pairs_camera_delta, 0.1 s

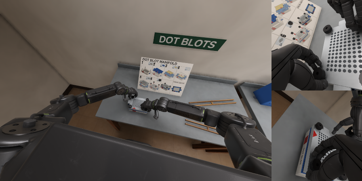R 77 150 706, 2 56 83, -86 -41 29, 30, tips 12 18 104, 20 60 105, 6 61 105, -8 33 52, -18 33 46. L -24 56 768, -1 56 83, -88 39 -28, 30, tips 13 -18 104, 20 -61 105, 6 -59 105, -8 -33 53, -18 -32 48. Base. Camera 747, 0 -55 -83

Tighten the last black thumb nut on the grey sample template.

R: position x=+4 y=-5 z=+1 rotation rx=-0.1 ry=-15.6 rz=-22.6 grip=-10 thumb thumb_x=+0 thumb_y=+6 thumb_z=+0 index index_x=+0 index_y=-4 index_z=+0 middle middle_x=+0 middle_y=-5 middle_z=+0 ring ring_x=+0 ring_y=+0 ring_z=+4 little little_x=+0 little_y=+0 little_z=+3 | L: position x=+0 y=-2 z=+0 rotation rx=+0.9 ry=-15.3 rz=-24.0 grip=-8 thumb thumb_x=-1 thumb_y=-6 thumb_z=+0 index index_x=-1 index_y=-1 index_z=+0 middle middle_x=-1 middle_y=+4 middle_z=+0 ring ring_x=+0 ring_y=+0 ring_z=+3 little little_x=+0 little_y=-1 little_z=+3 | base forward=+0 left=+0 turn_left=+0.0
